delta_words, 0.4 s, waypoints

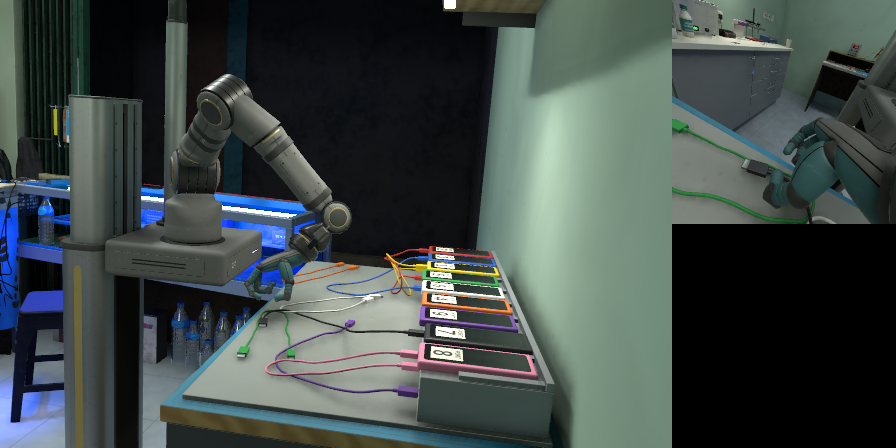R -110 355 1141, -5 86 -50, -99 0 10, 14, tips 14 21 90, 14 58 92, 5 37 62. Base. Camera 1250, 1 17 99, 100 -6 0

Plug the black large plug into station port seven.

R left 6 down 38 near 22 ccw 10 tipleft 2 close 1t500500500i500500500m500500500 B500500500
